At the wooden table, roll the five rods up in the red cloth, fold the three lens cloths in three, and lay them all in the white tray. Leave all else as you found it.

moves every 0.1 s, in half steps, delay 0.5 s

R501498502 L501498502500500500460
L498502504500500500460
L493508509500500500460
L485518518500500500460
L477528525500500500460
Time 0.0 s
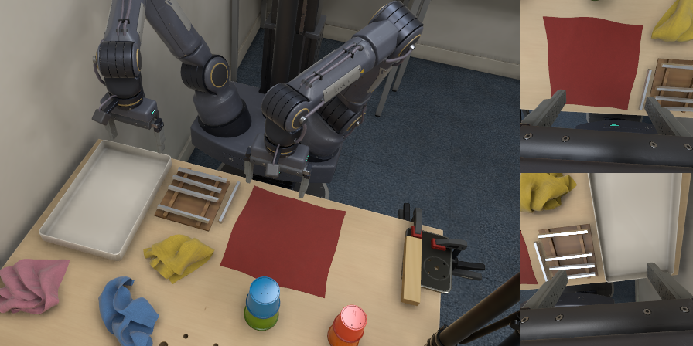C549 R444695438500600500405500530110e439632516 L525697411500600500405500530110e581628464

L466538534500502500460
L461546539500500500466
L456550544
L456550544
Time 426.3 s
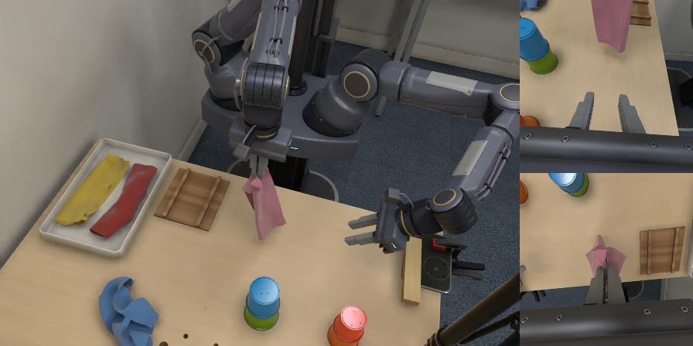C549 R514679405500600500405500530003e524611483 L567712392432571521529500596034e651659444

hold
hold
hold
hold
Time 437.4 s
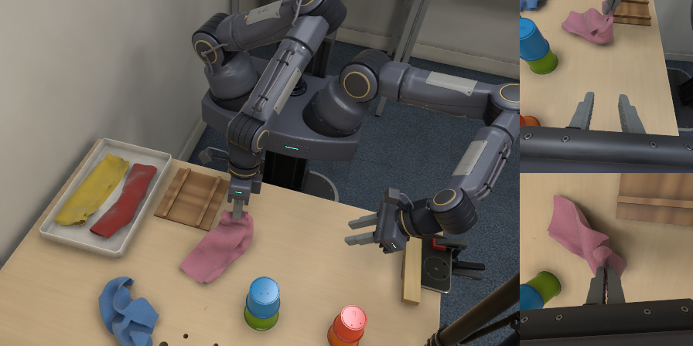C549 R504725410492596475509526596003e544629482 L567712392432571521529500596034e651659444

R514522529495506499500
R515524530495508499500
R515522530495508499500
R515522533496506500500
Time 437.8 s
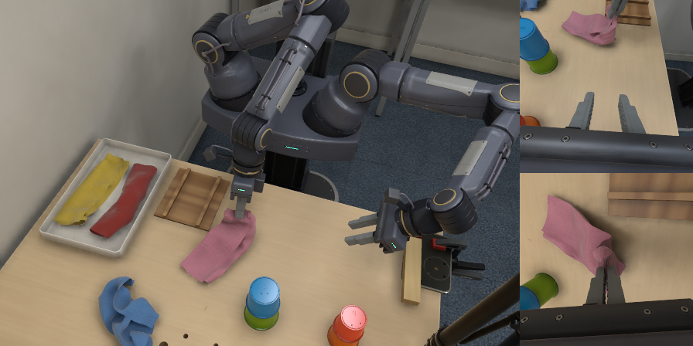C549 R506728413492596472514529595003e546629485 L567712392432571521529500596034e651659444

R515522533496506498500
R515520533496508498500
R515518533495508499500e515508526
R516518535496506500500
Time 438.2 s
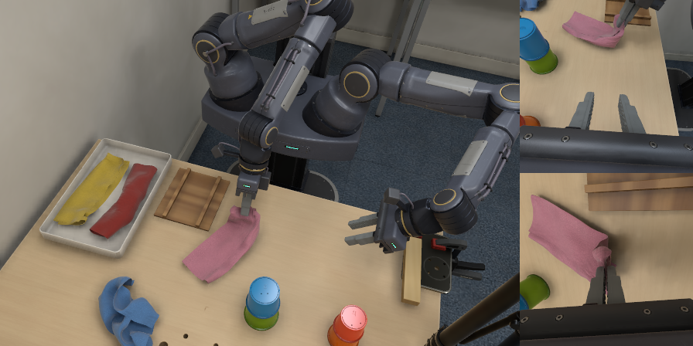C549 R510733419491595469519532593003e549630489 L567712392432571521529500596034e651659444

R515516538495506499500
R514512536495508499500
R514510536495508499500
R512510532495506499500
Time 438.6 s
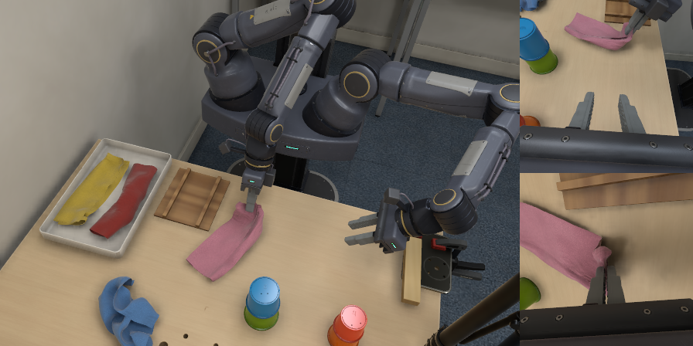C549 R514738426490594466525535590003e552631493 L567712392432571521529500596034e651659444

R508508530496506498500
R507504524497506499500e496490514
R505502520497506499500e492484507
R505502516497506499500e492486502
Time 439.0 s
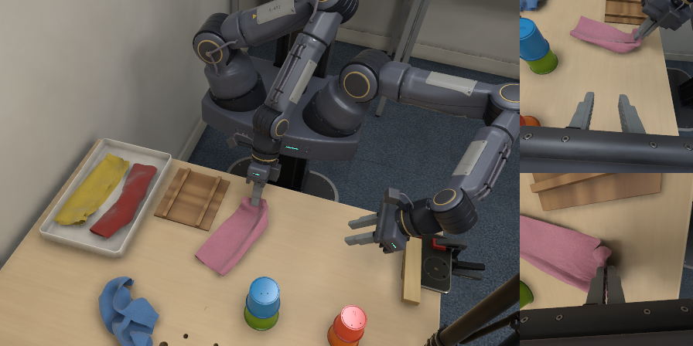C549 R516741432489592464529538588003e554631500 L567712392432571521529500596034e651659444

R502502511497504499500e493490500
R501500506e495492499
Re497496499
hold
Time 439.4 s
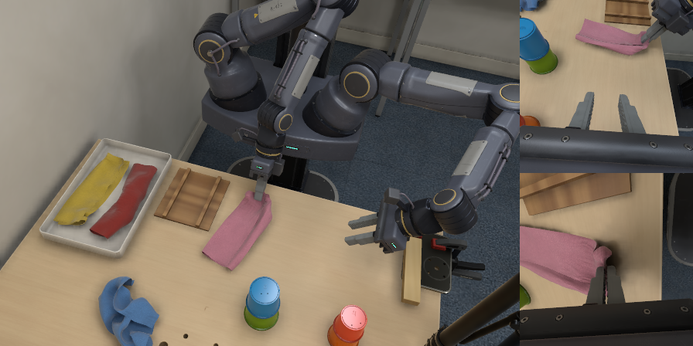C549 R518742437488592462533540586003e554630503 L567712392432571521529500596034e651659444

hold
L495500503498502497517
L490502503498504492500
L481504504495506487500
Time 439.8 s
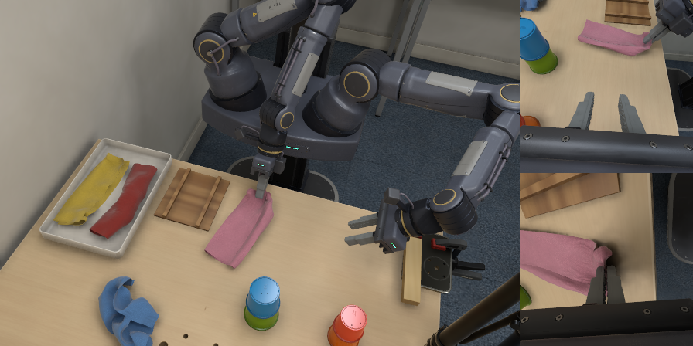C549 R519742439488591461534541585003e553628503 L567712392432571521529500596034e651659444

L474506504493506483500
L466508506491506480500
L460510507491506480500
L451514508491508480500
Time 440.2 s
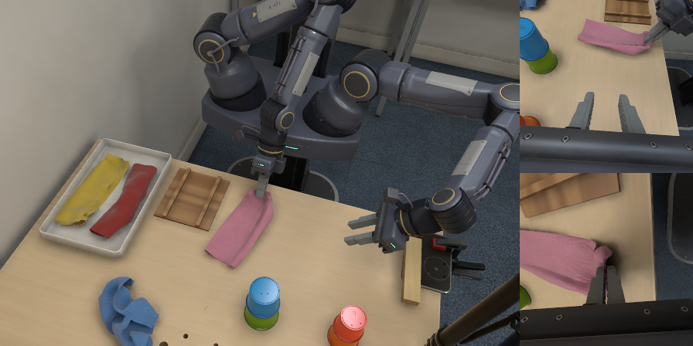C549 R519742439488591461534541585003e553628503 L565712392435573521531500595034e650658443

L447516508491508480500
L444516507488508479500
L442516508488506479500
L442518508491506480500e441486458
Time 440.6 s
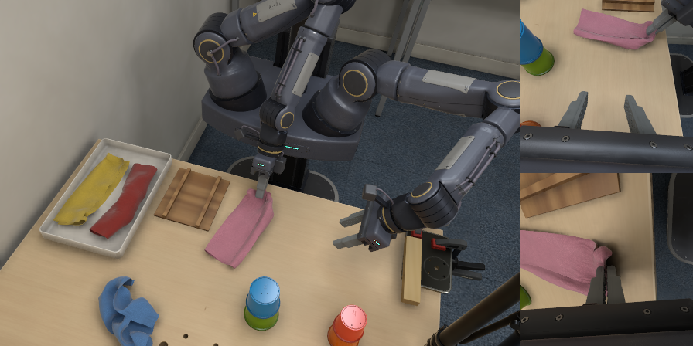C549 R519742439488591461534541585003e553628503 L558714393447583519536501593051e644652438

L442518508491508480500
L441518509491508480500
L441516509489506481500
L440518508491506480500
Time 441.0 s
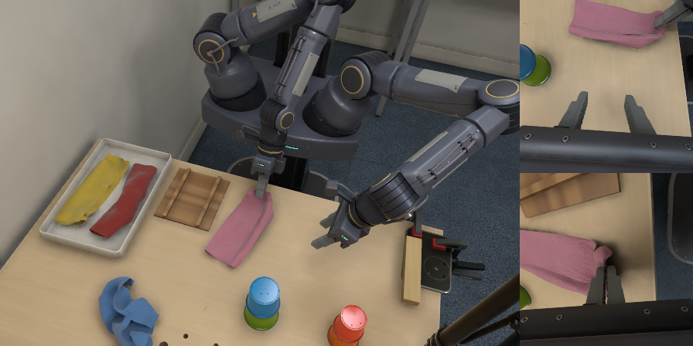C549 R519742439488591461534541585003e553628503 L548718394459590516540502591051e633647430

L442518508490508478500
L444522507490508478500
L445524509489508481500e420508470
L447530508492506482500
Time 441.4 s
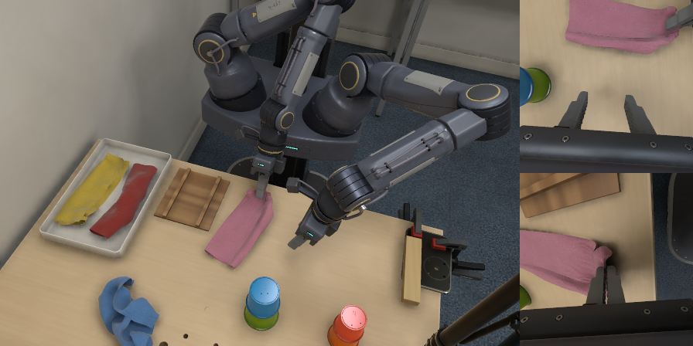C549 R519742439488591461534541585003e553628503 L534723396475596511546502589051e619644421

L451532508492506482500
L456534507491506484500
L460532507494504490500
L469532507497502495500
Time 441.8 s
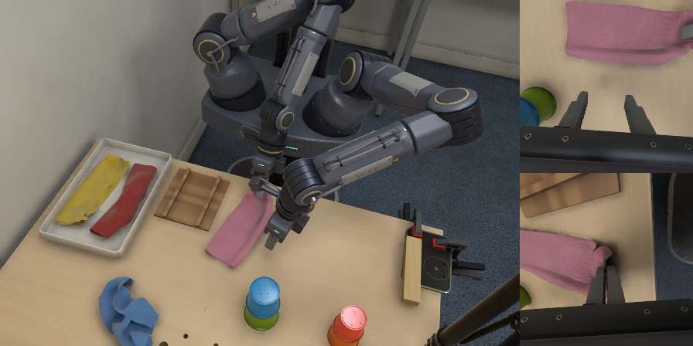C549 R519742439488591461534541585003e553628503 L524727397488599506551501586051e602644415

L477530504
L484526505
L489522502
L494516501
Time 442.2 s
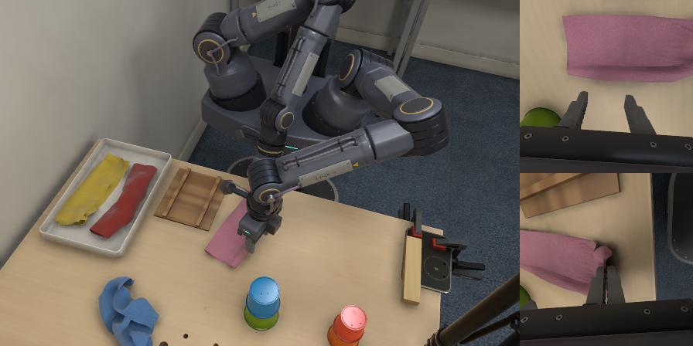C549 R519742439488591461534541585003e553628503 L515734398499600501554500584051e587647411

L498510501
L501508502
L503510501
L504512500
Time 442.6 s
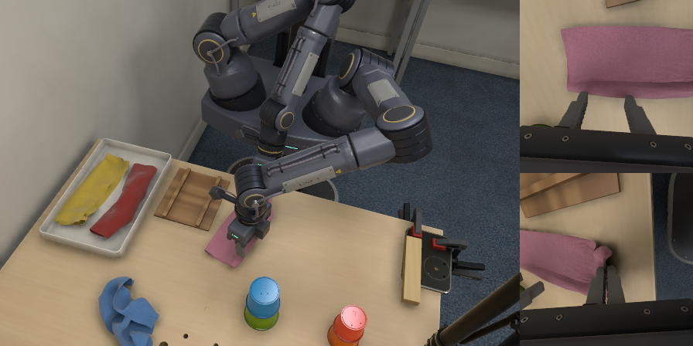C549 R519742439488591461534541585003e553628503 L511740398500600501554499584051e582650409

L506512499
L504510500
L503508498
L503506498
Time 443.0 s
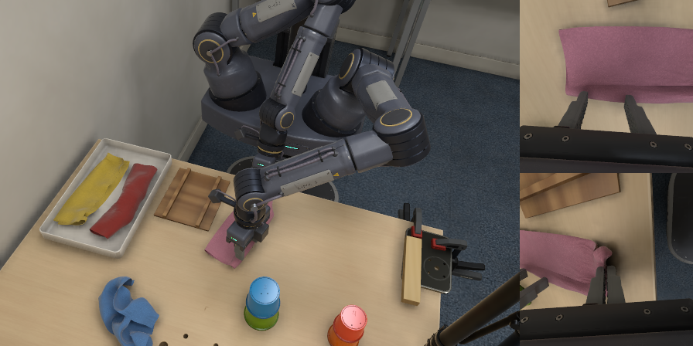C549 R519742439488591461534541585003e553628503 L511743398500600501554500584051e581651409

L502504499
L501502502
hold
hold
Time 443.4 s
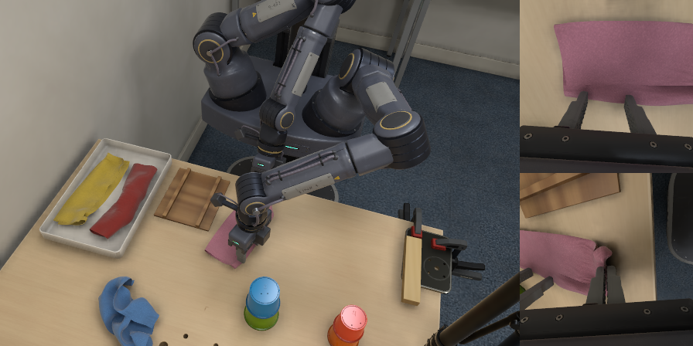C549 R519742439488591461534541585003e553628503 L512745397500600501554500584051e582653409

hold
hold
L498494501e502506499
L500486500
L503476501
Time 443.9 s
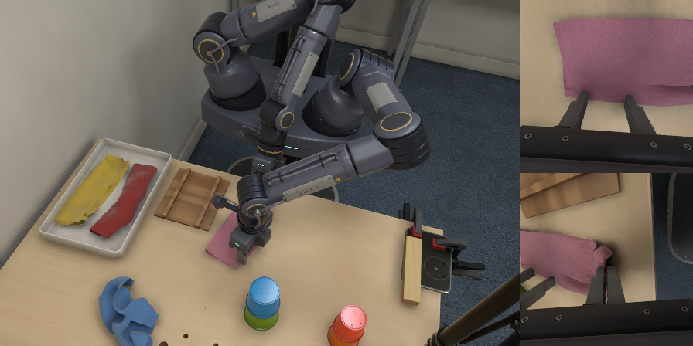C549 R519742439488591461534541585003e553628503 L513746397499600500554500584051e582653409

L505468501
L507466500
L511466498
L514468496
L517472497
L512478497
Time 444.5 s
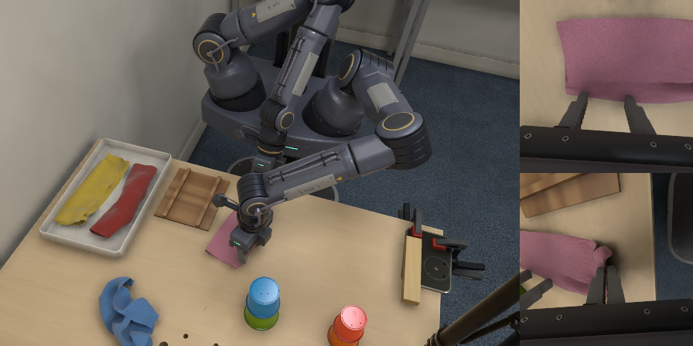C549 R519742439488591461534541585003e553628503 L513742397500600500554500584051e584651409

L509484499
hold
hold
hold
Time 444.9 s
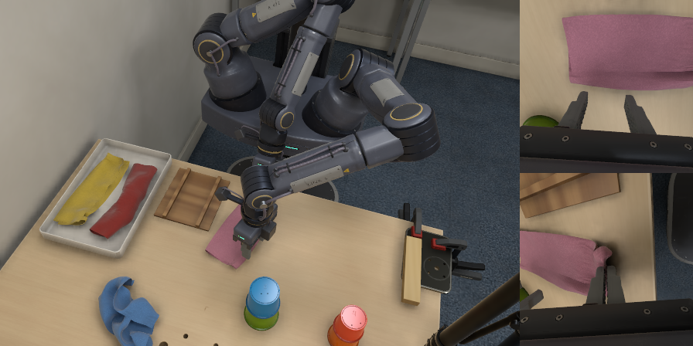C549 R519742439488591461534541585003e553628503 L516736396500600500554500584051e587647411

L501496502501500502494
L504494500502498508500
L509492499506496515500
L515490498508496518500
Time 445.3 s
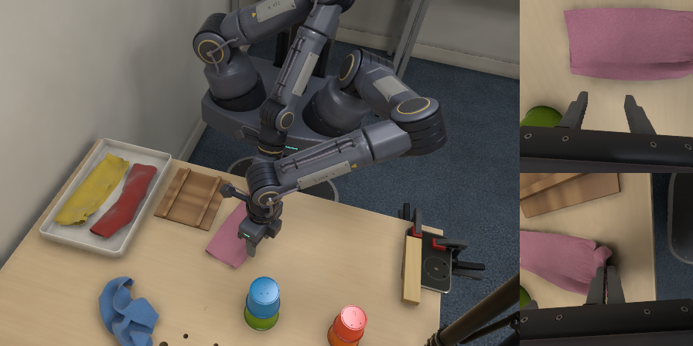C549 R519742439488591461534541585003e553628503 L517733396500600501554500584051e588646411

L520488498510496522494e566516505
L522484499511494523500e572520509
L528482497512494525500
L530480496511496526500
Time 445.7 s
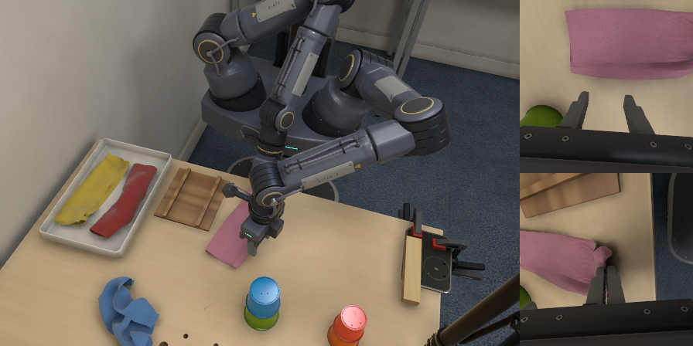C549 R519742439488591461534541585003e553628503 L518733396494600503553501585045e592646412

L532480495512496525500
R498498501 L534478494512494525500
R497494499 L533478497512494525497
R495488496 L533478497510494524500
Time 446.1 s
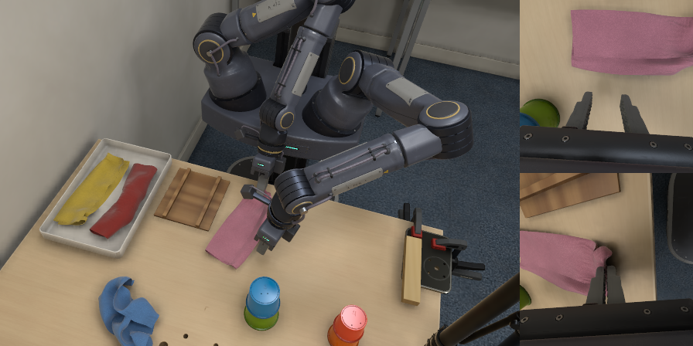C549 R519742439488591461534541585003e553628503 L523730395478597510550502587039e606649414

R491478489 L533480497512494525500
R488470484502498499500 L534480499512496525500
R487460478503498498500 L536480498512496525500
R485452474504498500500 L535480500511494523500
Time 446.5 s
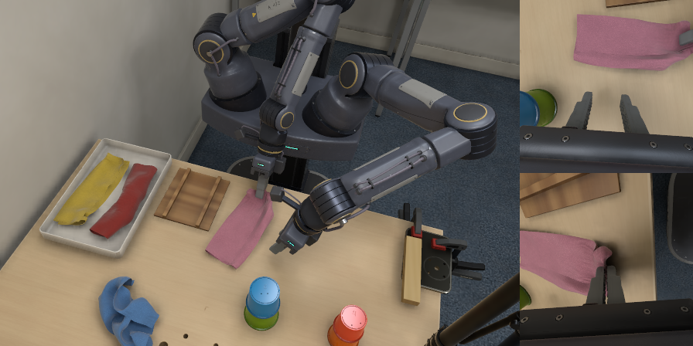C549 R519742438488591461534541585003e552628503 L530726393460590517546504589039e621653419

R482444469 L535482500512494525500
R479444468503498501500 L536482502512496525500
R480442466504498500500 L536482502512496525500e542554531
R479442464504498500500 L534484503510494524500e537552532
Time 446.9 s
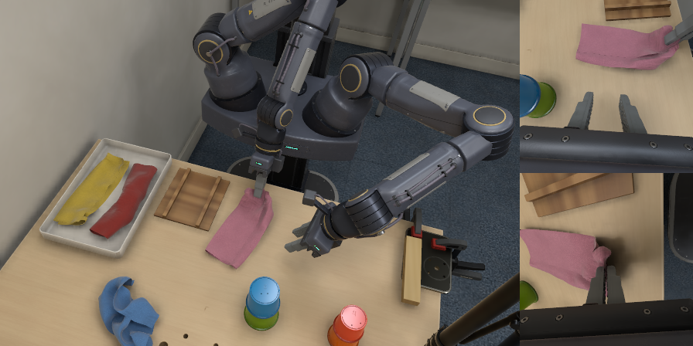C549 R516735434489592463534539586003e548622501 L539721392442578523541504591036e633660425

R479444464504498500500 L533486504510494524500e534544534
R478444462 L533486504512494525500
R477444460503498498500 L527486503512496525500
R479444461503498498500 L524488502512496525500
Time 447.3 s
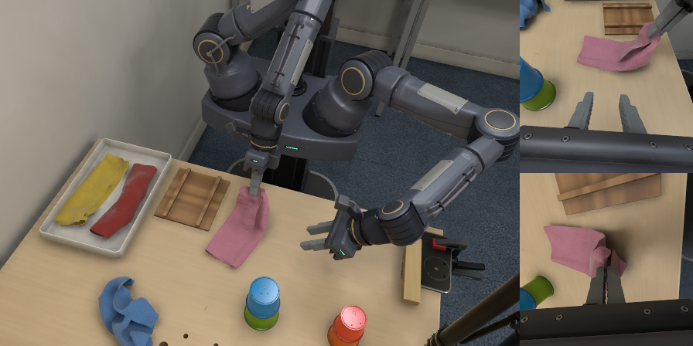C549 R513725428489593465533537587003e546620503 L546718392430566526537503593036e642669431

R478444462504498500500e486498480 L518492503510496522500
R476444463503498501500e488500479 L514494504508496518500
R474444464503498501500 L509492504506498515500
R474446464503498498500 L505494501505498509500
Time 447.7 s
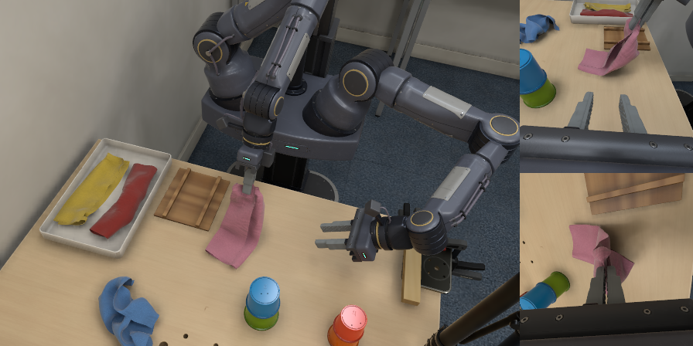C549 R509713420490594468531534589003e543618500 L553715393418550528533502594036e649678438

R473446465503498498500
R470446464504498500500
R470446464
R468448465503498498500 L499498503
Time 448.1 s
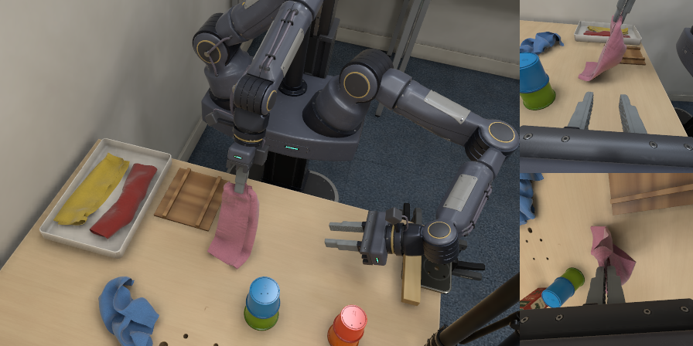C549 R504701411491595470530531590003e540617495 L556714393411536528530500595036e651685441

R461450469503498498500
R454454473504498500500
R447460480503498501500
R441468486502498499500e463496468
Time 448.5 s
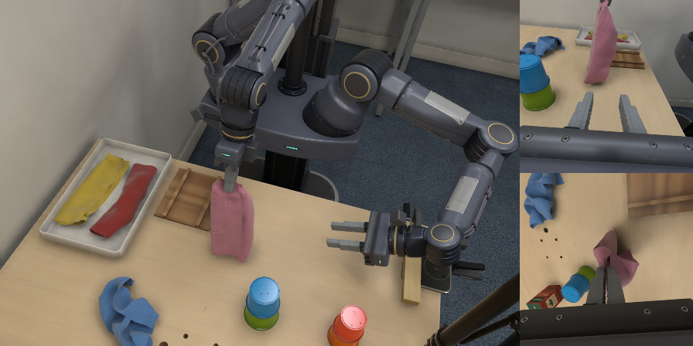C549 R498690403491596473529528591003e534615489 L556714393410535528530500595036e651686442

R435476492503498498500e461496469
R433484497504498500500e459496470
R437488500504498500500e463496476
R443490501e464498477
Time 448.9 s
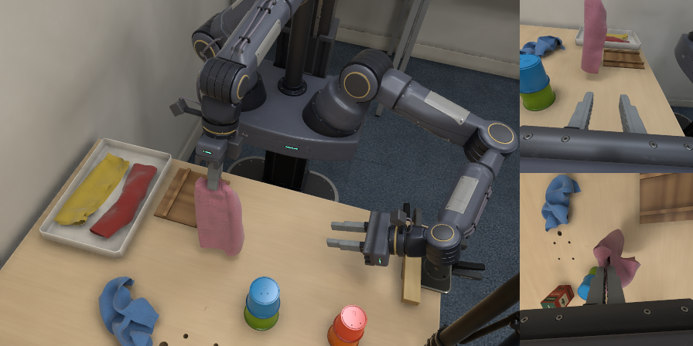C549 R489681397492597476528525593003e526613482 L556714393411535528530500595036e651686442

R448490503503498501500e467498480
R453492502504498500500e470500480
R457492502504498500500e472502479
R464494502503498498500e476502484
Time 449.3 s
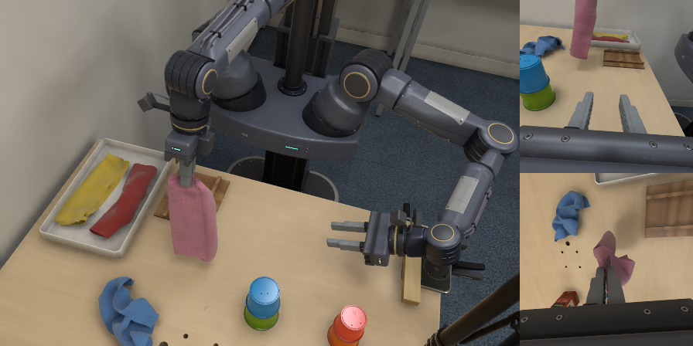C549 R476677396493597479527522594003e518612477 L556714393411535528530500595036e651686442

R472494503502498499500
R476494503502498499500
R485496502
R489498502
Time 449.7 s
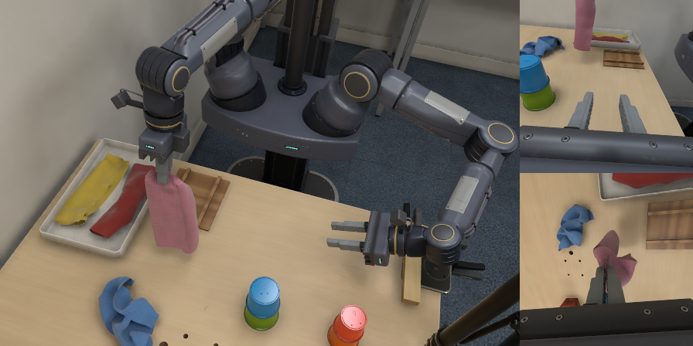C549 R465676396494598482525519595003e511612473 L556714393411535528530500595036e651686442

R492498502
hold
R499498503
hold
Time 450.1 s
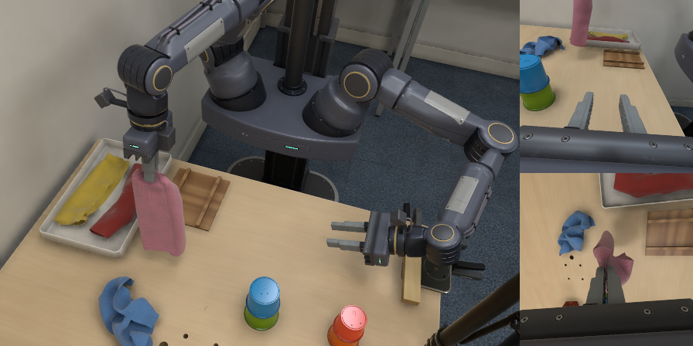C549 R461675396495598483524518595003e508612471 L556714393411535528530500595036e651686442

hold
hold
hold
hold
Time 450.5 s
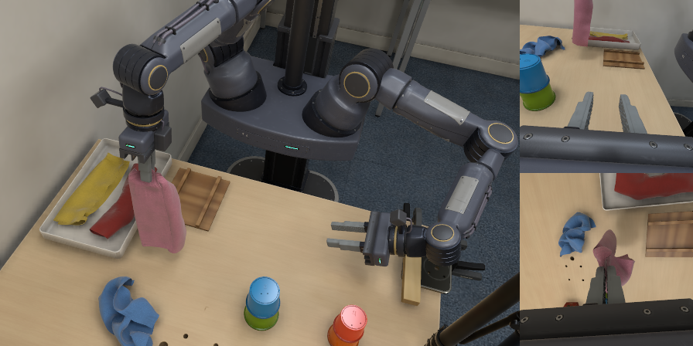C549 R460675396495598483524518595003e507611471 L556714393411535528530500595036e651686442

hold
hold
hold
hold
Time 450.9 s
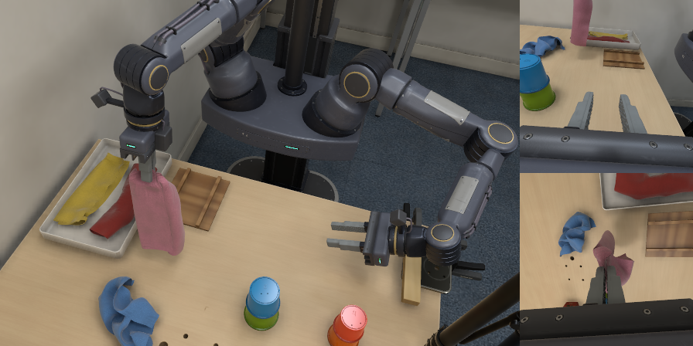C549 R461675396495598483524518595003e508611471 L556714393411535528530500595036e651686442

hold
hold
hold
hold
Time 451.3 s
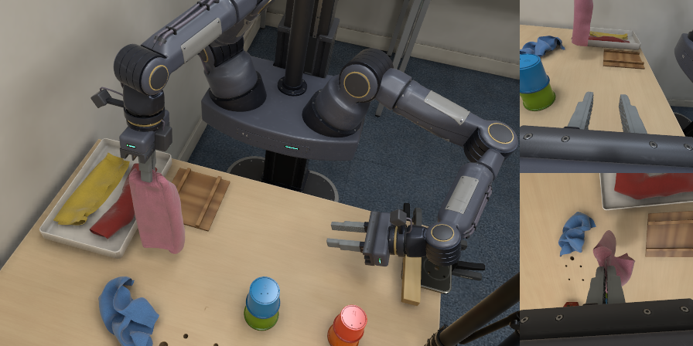C549 R461675396495598483524518595003e508611471 L556714393411535528530500595036e651686442

hold
hold
R499500503502506499500
R499500503502512499500
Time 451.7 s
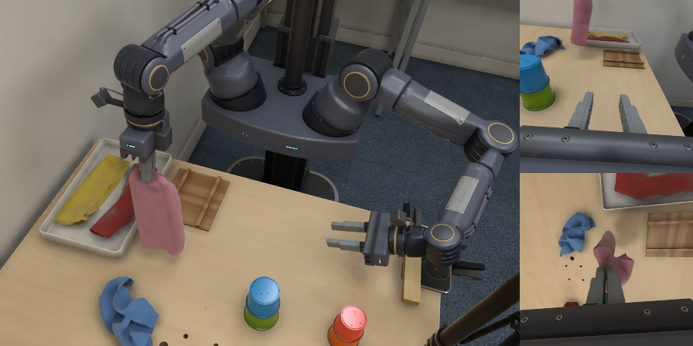C549 R461675396495598483524518595003e508611471 L556714393411535528530500595036e651686442

R498498504501522497500
R499498505500528496500
R500498504501532495500
R500500504501534495500
R499500505501534495500
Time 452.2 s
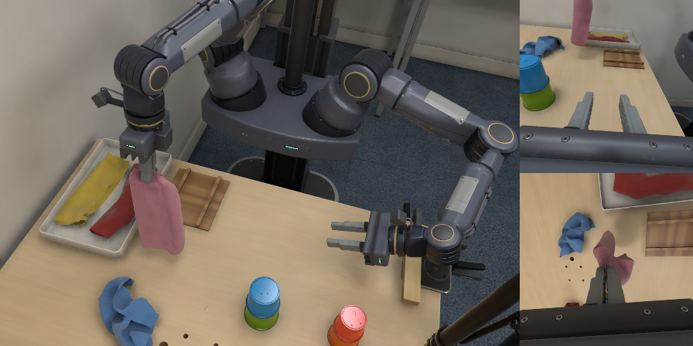C549 R461675396494599484530517594003e508612470 L556714393411535528530500595036e651686442

R500498507501534495500
R499498505501534495500
R500498504502534496500
R499500505502534496500e509516488
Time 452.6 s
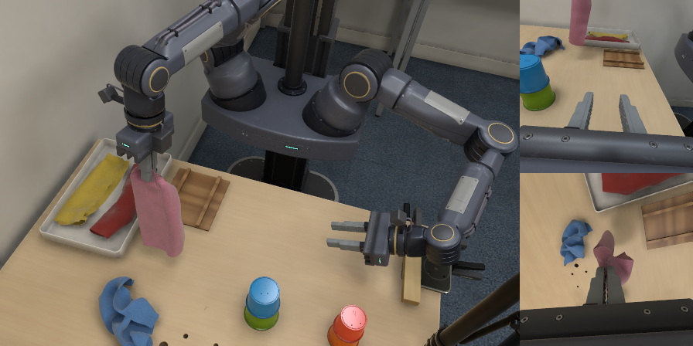C549 R461675396494599486552515584003e509614469 L556714393411535528530500595036e651686442

R499500505500534496500
R499500505500534496500
R499498505501534495500
R500498504501532495500
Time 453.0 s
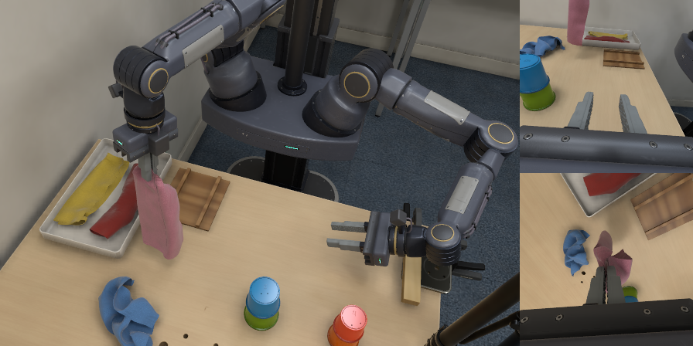C549 R461675397495599488569512571003e510615467 L556714393411535528530500595036e651686442

R500498504501534495500
R501498506501534495500
R499500505501534495500
R498500504500532496500e505514488
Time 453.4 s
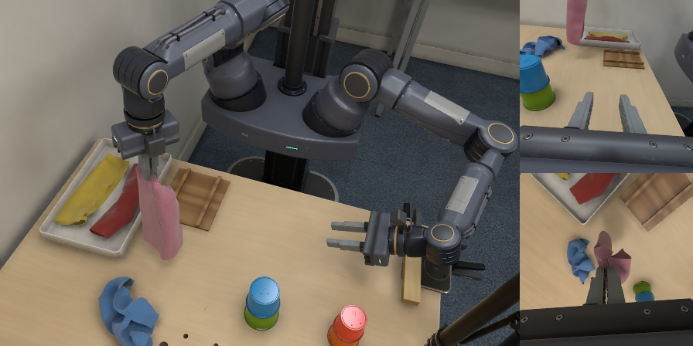C549 R461675397495599490585509552003e511618465 L556714393411535528530500595036e651686442

R500498504501528497500
R500498504501522497500
R499498503501514497500
hold
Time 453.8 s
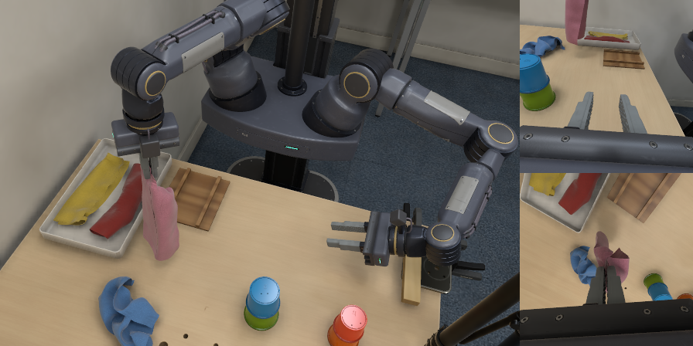C549 R461675398497600493595505530003e511619464 L556714393411535528530500595036e651686442

hold
hold
R499500503500502500500
hold
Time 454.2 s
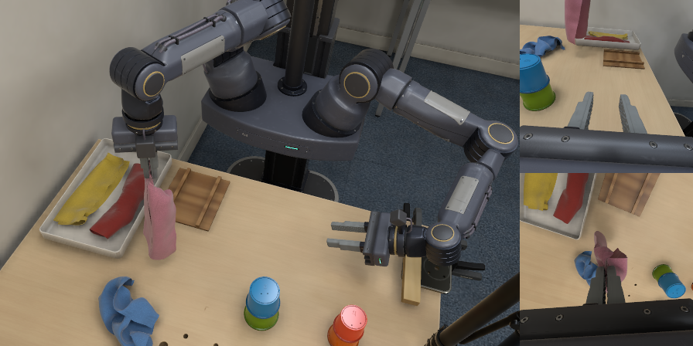C549 R461675398498600494599503514003e512621462 L556714393411535528530500595036e651686442

hold
hold
hold
R500496504500496500500 L498498504499500503540
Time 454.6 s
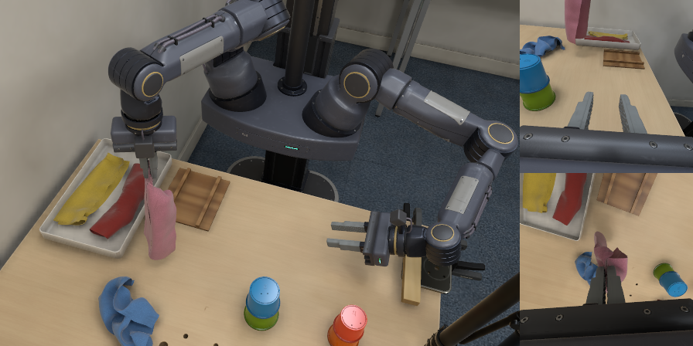C549 R461675398498600494599503513003e512621462 L556714393411535528530500595036e651686442

R502494503500490500500 L496496505499500503540
R506492503500484500500 L493494504501500502540
R509490504500478500500 L493492504502500503540
R513488506499474503500 L491492505501500506540
R517486506499470503500 L490490506501500506540
R521482508501470502500 L486488508501500506540
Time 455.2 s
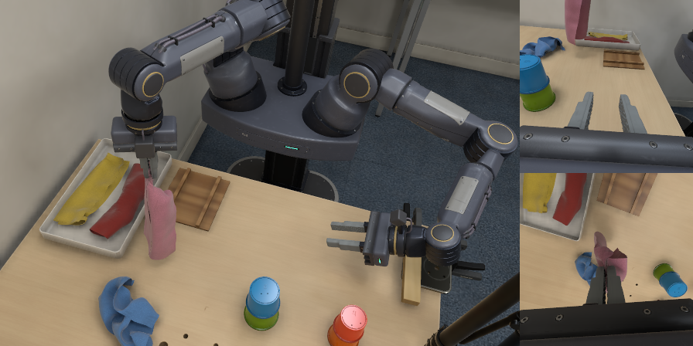C549 R462674398498600494599503516003e512621462 L556714393410534528530500595036e651687442

R521480508501468502500 L483488507502500508500
R524478509501468502500 L482486508502500508500
R527476507501468502500 L482484508501500506500
R528476509500470500500e509492516 L482484508501500506500
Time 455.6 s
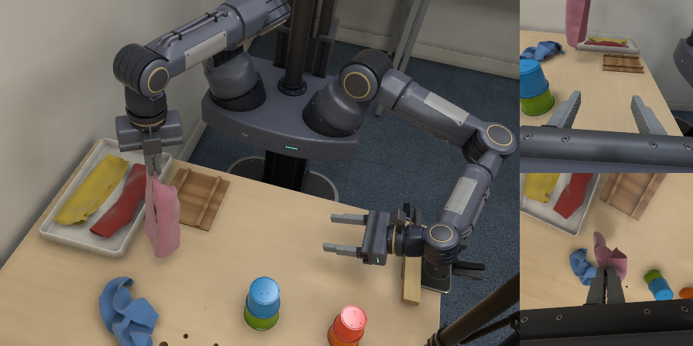C549 R464672399497600494594505533003e513618465 L555712394409530529530500595076e651688442

R528476509500468500500 L482486508501500506500
R528478512501468502500 L482486508502500508500
R528478512501468502500 L483484510502500508500
R528478512501470502500 L483484510501500506500
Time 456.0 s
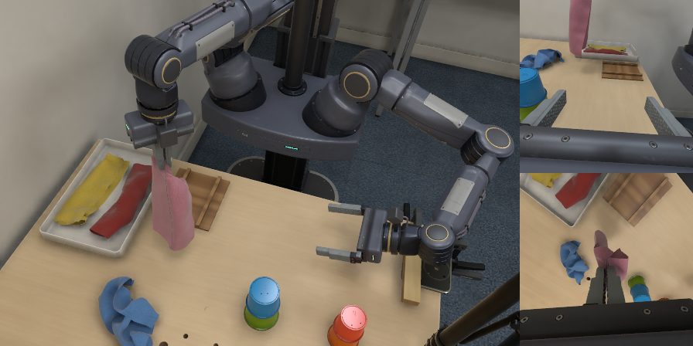C549 R470668400498600494584505554003e514615469 L551710395408525529530500595110e650689442

R529478511501468502500 L482484508501500506500
R530480512499468503500 L482486508501500506500
R529482513499470503500 L482486508502500508500
R527480514501470502500 L483486510502500508500
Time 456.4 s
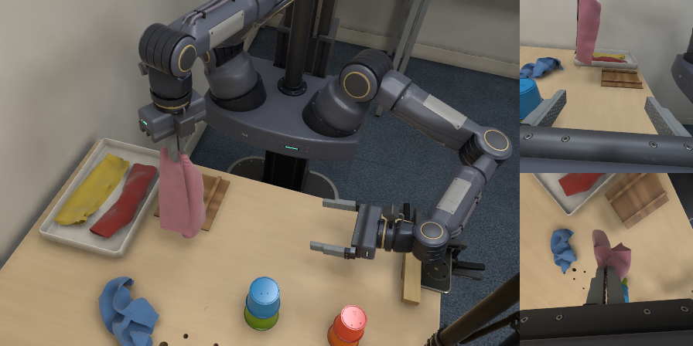C549 R476664402498600494570506571003e515613473 L548707396407520529530500595110e650691441

R529482513501470502500 L482486508501500506500
R530482515500468500500 L482484508501500506500
R530482515501468502500 L482484508501500506500
R527482514501470502500e507496517 L483486510501500506500
